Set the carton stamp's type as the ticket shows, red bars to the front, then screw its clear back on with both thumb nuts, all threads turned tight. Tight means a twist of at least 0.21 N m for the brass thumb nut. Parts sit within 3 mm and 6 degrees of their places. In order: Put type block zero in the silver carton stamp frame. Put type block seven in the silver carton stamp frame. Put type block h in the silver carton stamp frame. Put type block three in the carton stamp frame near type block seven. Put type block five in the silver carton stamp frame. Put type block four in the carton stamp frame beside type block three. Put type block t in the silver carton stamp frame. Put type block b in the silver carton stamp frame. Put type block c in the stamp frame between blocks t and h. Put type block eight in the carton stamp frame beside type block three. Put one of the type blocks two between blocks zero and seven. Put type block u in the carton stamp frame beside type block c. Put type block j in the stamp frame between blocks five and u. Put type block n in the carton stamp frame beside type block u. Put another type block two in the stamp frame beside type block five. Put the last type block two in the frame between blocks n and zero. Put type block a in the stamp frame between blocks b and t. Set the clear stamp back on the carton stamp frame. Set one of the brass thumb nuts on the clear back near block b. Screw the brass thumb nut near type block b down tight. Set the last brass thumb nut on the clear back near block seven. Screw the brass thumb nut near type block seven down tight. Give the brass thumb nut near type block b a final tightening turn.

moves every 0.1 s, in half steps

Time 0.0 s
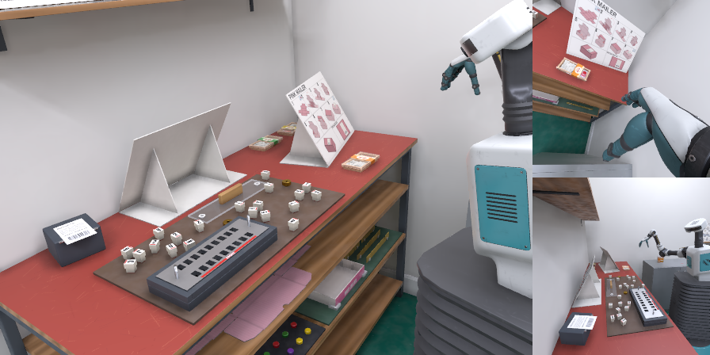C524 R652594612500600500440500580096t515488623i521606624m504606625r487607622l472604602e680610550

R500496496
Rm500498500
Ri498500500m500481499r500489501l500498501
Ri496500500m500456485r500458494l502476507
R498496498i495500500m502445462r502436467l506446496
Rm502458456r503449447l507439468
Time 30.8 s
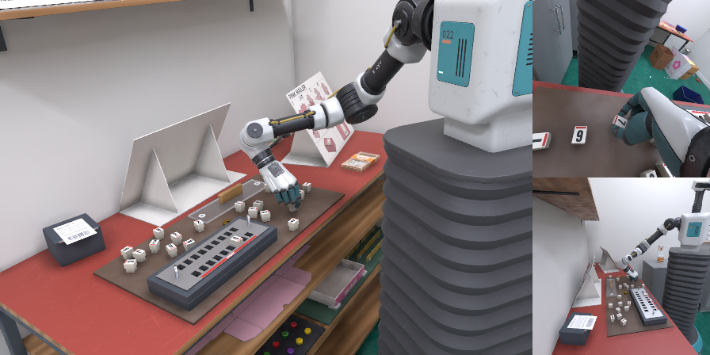C524 R509652542522597513551500414006t515531624i516561625m507544572r490540563l479539557e559584558

Ri502487496m500500497r500500497l501500498
Rm500500497l501500498
Rm500500497r500500497l500500498
R500488498m500500497r500500497l500500498
R500472498
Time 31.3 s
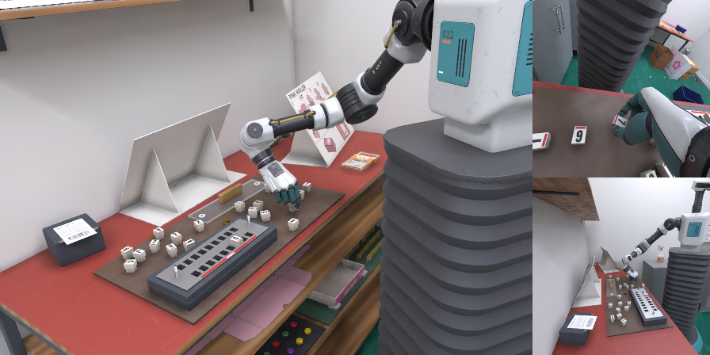C524 R509651542522597513551500414005t515532624i516561625m507544567r490540559l479539554e559584558

R493434489502508500500t502514496m500500497r500501498l500501498
R480388469500522500500
R465376445500538500500m500500497
R451396423500554498500m500501498r500501499l500501499
R443426410498566498500
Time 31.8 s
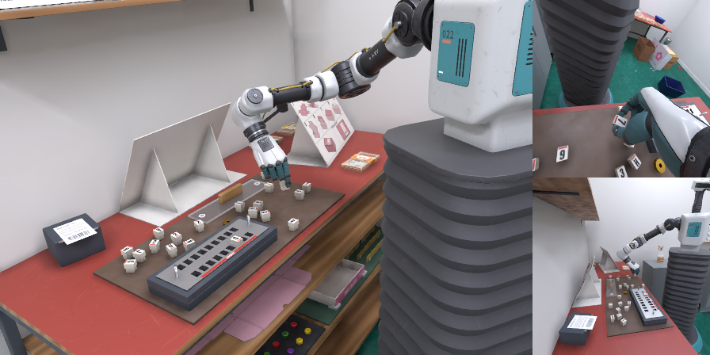C524 R502628532524597509529501404005t515532624i515561625m507544564r490541557l479541552e556569570

R437448405498570500500
R437470405498568500500r499501499l500501499
R439488406498568502500
R441508406498568502500
R443526410500564502500
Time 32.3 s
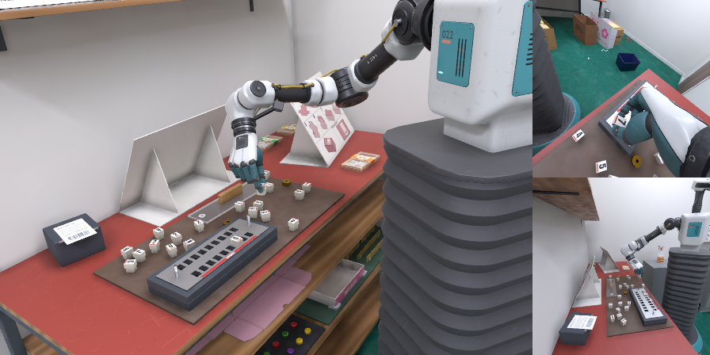C524 R487622509525597492470500405006t515532624i515561625m507545563r490542556l478542551e554577563

R451556423500554502500
R465588443500540502500
R480592465500526500500
R492558481
R497522494502506502500
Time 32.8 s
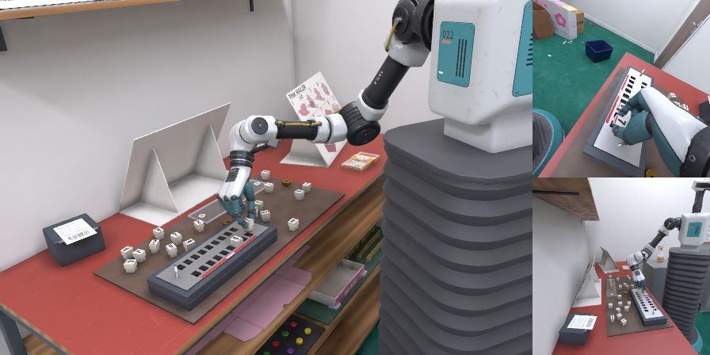C524 R478640496522596485442500418006t515532624i515561625m507545563r490542556l478542551e557595543

R500506496
hold
hold
hold
R500498498502500498500
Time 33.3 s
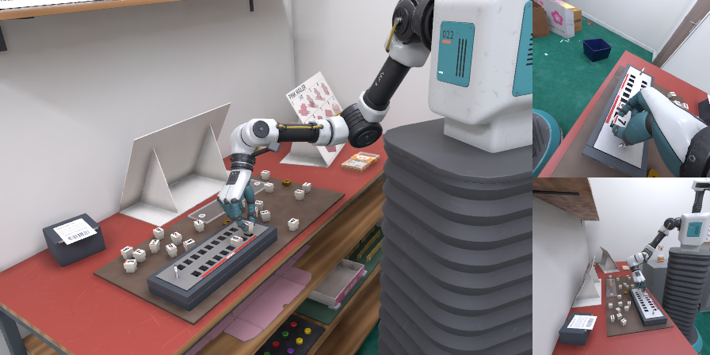C524 R478641496521597485441500419006t515532624i515561625m507545563r490542556l478542551e558596542

R500500496509500495500
R500502496511500493500
R500504496
R500506498
R500506498
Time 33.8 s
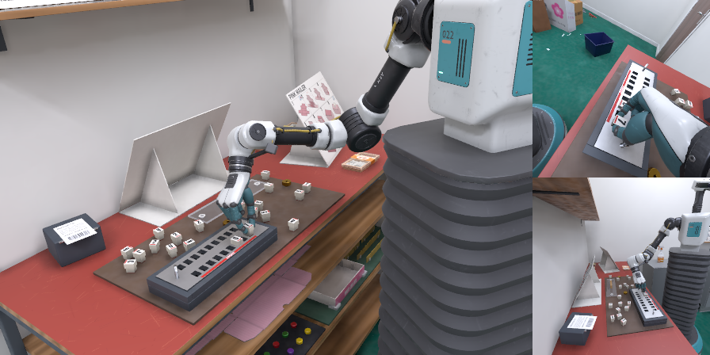C524 R478643496524596490441506419006t515532624i515561625m507545563r490542556l478542551e556597538

R502506498
R502508498
R502508498
R500508498
R500504498t501507498i501493498
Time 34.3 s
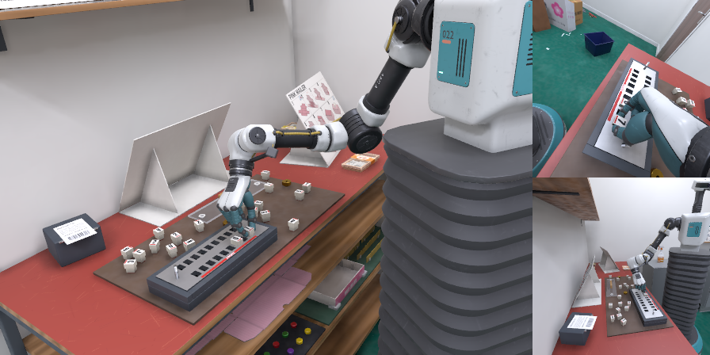C524 R478645496524596490441506419006t515532624i516560625m507545563r490542556l478542551e557598537

R502496498t500501500i500501500
Rt500498500i500503500
R500498498t500496500i500504500
Rt500496500i500504500
hold
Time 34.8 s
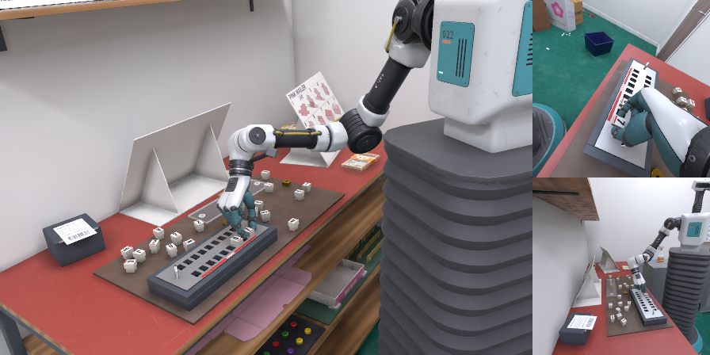C524 R478645496524596490441506419013t515527624i516566625m507545563r490542556l478542551e557598537

Rm500499504r500498503l500499501
R502496498m500500506r500498506l501498505
R502480498m499500506r500500505l500498504
R502462500500502500500t500497500i500503500m499500503r500500503l501498506
R502446518502516502500t500494500i500506500m500500502r500500502
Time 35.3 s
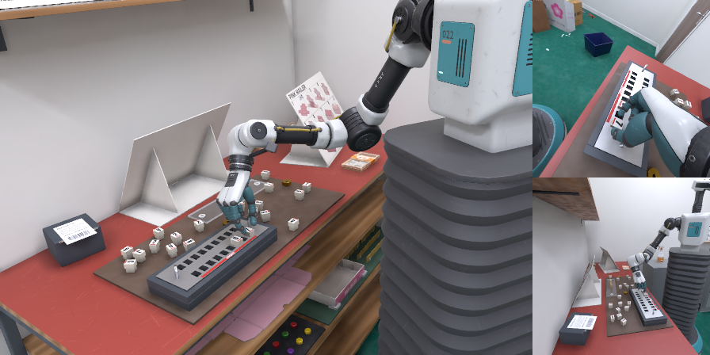C524 R478640496524596489440506420016t515526624i516568625m506544569r490541562l478539557e557597538

R505438543505534507500m500500502r500500502l501500504
R509448570509554511500m500500502r500500502l500500502
R511466588510570513500m500499504r500500502
R512486596512576514500r500500502
R512498596515578512500m500500502r500500502
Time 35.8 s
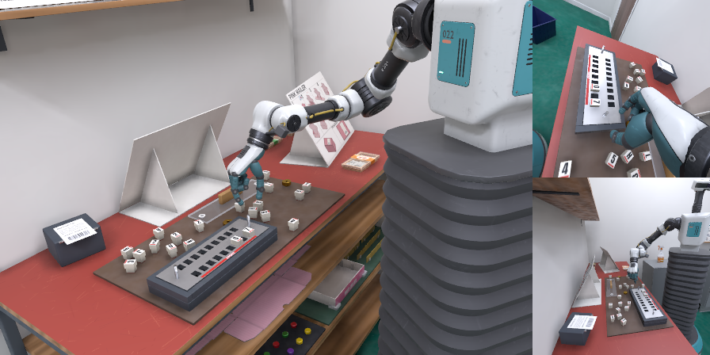C524 R480631517508599490407504464022t515521624i516573626m506543574r490540565l478539559e569582564

R509510592515576510500
R505522587517574508500
R503540573515560506500
R502554551512542503500
R502546529508524501500
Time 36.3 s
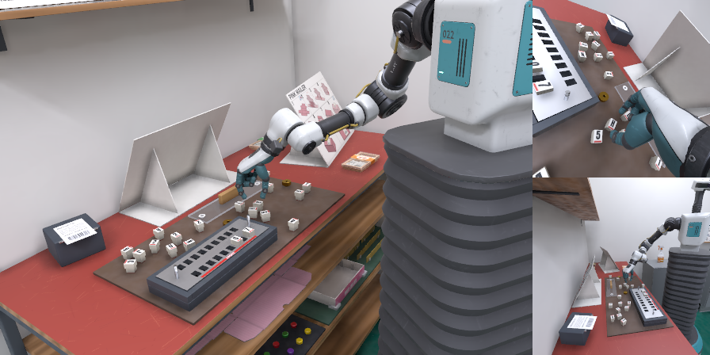C524 R481640535500600498401500514022t515521624i516573626m506544574r490540566l478539559e580583564

R503524510
R502508502502504500500
hold
hold
R496514498
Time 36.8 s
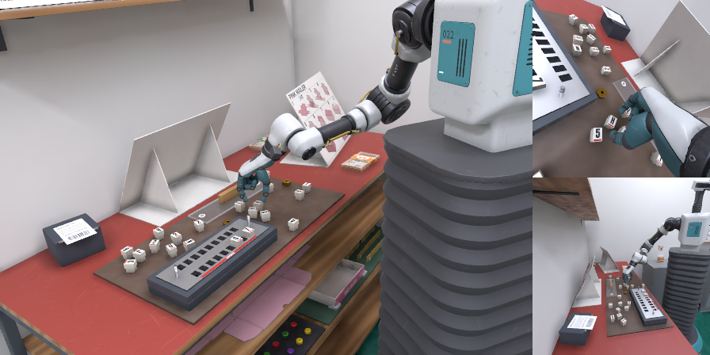C524 R481643536500600499401500517022t515521624i516573626m506544574r490540566l478539559e581586561

R492530497502498498500
R492538497
R496534498t500505500i499494500
R500524498i500490500
R500514498t500505500i500495500
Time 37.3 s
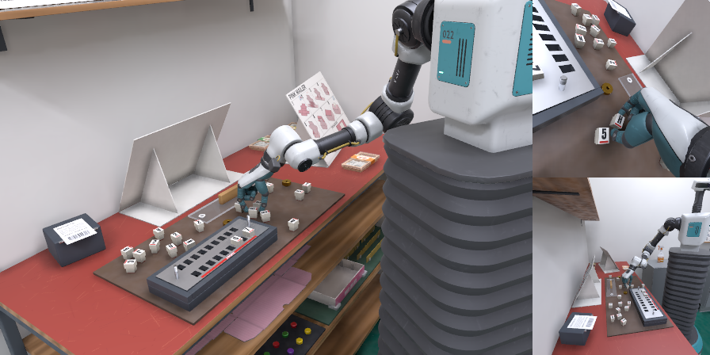C524 R480651536501600500401500516015t515525624i515567626m506544574r490540566l478539559e582593553

R500506500t500505500i500494500
Rt500504500
R500498498t500502500i500498500
Rt500504499i501494498r500500499
Rt501510497i502488496m500500497r500500497l501501497
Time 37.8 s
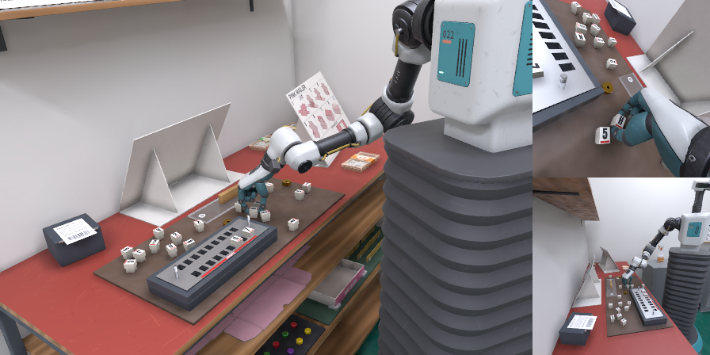C524 R480652536500600500401500516011t515528625i515564626m506544574r490540566l478539559e582593553

Rt501513496i502485495
Rt501514496i502487496m500500497r500500497
Rt501515496i502486496m500500497r500500497l501500498
Rm500500497l501500498
R500488498t501514496m500500497r500500497l500500498
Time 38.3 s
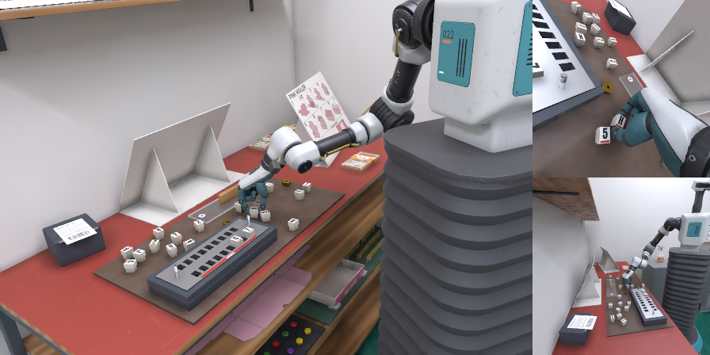C524 R480652536500600500401500516010t515528624i515563625m507544569r490540561l479540555e582593553

R500470498m500500497l500500498
R494452485500502500500m500500497r500501497l500500498
R482438464500508500500
R468436437500516500500m500500497r500501498l500501498
R457446412500522500500
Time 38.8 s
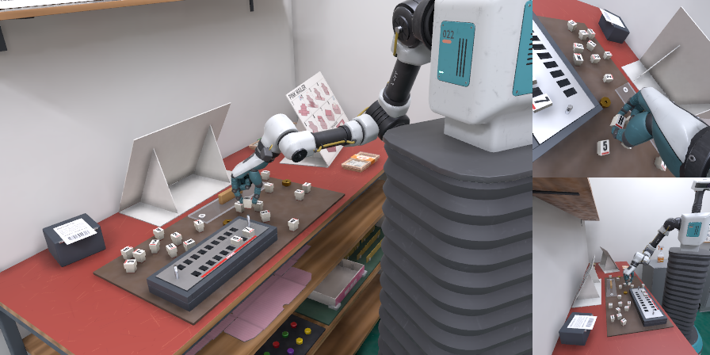C524 R476639528500600500403500524010t515529624i515564625m507544564r490541558l478540552e578595549

R451460395500526500500
R449470391500528498500m500501499r500501499l500501499
R449478391500528498500
R451486395502528500500
R452496399502528500500r499501499
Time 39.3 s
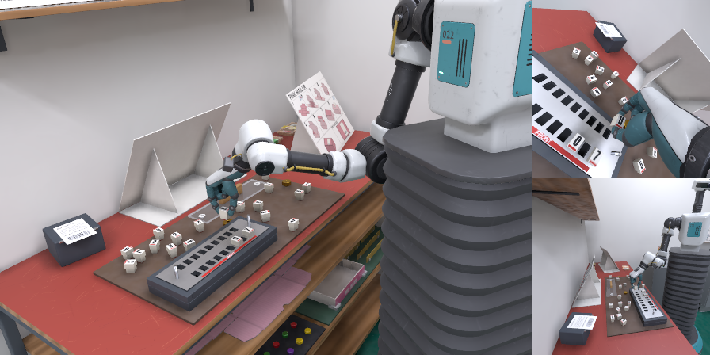C524 R462633501500600500412501547010t515529624i515564625m507545563r490542556l478542551e562607505

R454504401502526500500
R462516415500522500500
R474532438500514500500
R486534466500508502500
R494522483500504502500
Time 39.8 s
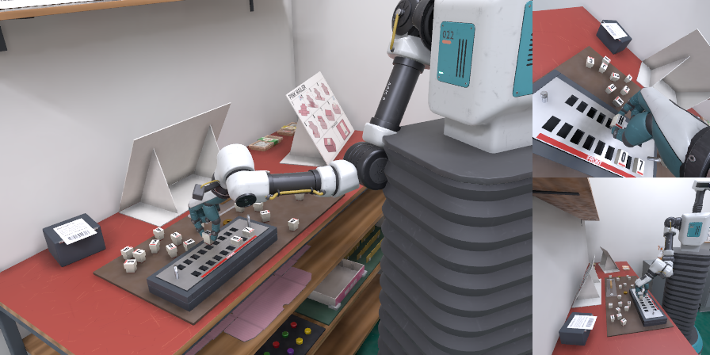C524 R454640484501600500420501560010t515529624i515564625m507545563r489543556l478542551e552602485

R499506494
hold
hold
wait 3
R504496500
hold
